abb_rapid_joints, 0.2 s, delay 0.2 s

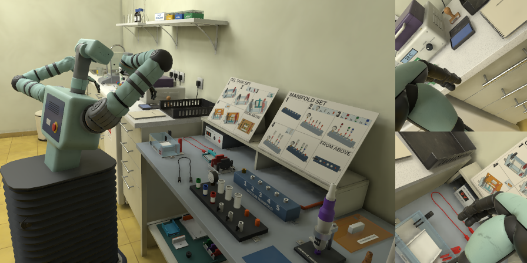R joints 145 53 -87 121 -116 103 -109, 414 -23 289, -1 0 -100, 100 -10 -1, 68, tips 13 -1 105, 18 79 106, 3 80 105. L joints -54 77 93 126 128 -90 43, 326 457 246, 0 0 -100, -100 0 0, 81, tips 13 10 103, 18 -89 104, 3 -90 105. Torso joints 160. Base. Camera -369 -1247 596, 66 69 -32, 73 -68 5
T_ROB_R: MoveAbsJ [145.1,53.1,-87.3,120.5,-115.5,102.8,-109.5], vmax, fine, tool0;
T_ROB_R: g_MoveTo 68.2;
T_ROB_R: Set_thumb [12.8,-1.3,104.6];
T_ROB_R: Set_index [17.7,78.8,105.6];
T_ROB_R: Set_middle [3.4,80.2,105.3];
T_ROB_L: MoveAbsJ [-54.1,76.9,92.9,126.4,127.5,-89.7,43.5], vmax, fine, tool0;
T_ROB_L: g_MoveTo 80.6;
T_ROB_L: Set_thumb [12.7,10.3,103.3];
T_ROB_L: Set_index [17.8,-89.0,104.3];
T_ROB_L: Set_middle [3.4,-89.5,105.3];
Set_torso [160.2];
Set_base [0.0,0.0,0.0];

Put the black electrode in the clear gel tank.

T_ROB_R: MoveAbsJ [142.5,60.4,-94.3,124.6,-119.8,106.5,-102.9], vmax, fine, tool0;
T_ROB_R: g_MoveTo 34.2;
T_ROB_R: Set_thumb [12.7,17.9,104.6];
T_ROB_R: Set_index [17.7,61.3,105.6];
T_ROB_R: Set_middle [3.4,61.3,105.3];
T_ROB_L: MoveAbsJ [-54.1,76.9,92.9,126.4,127.5,-89.7,43.4], vmax, fine, tool0;
Set_base [0.0,0.3,0.0];
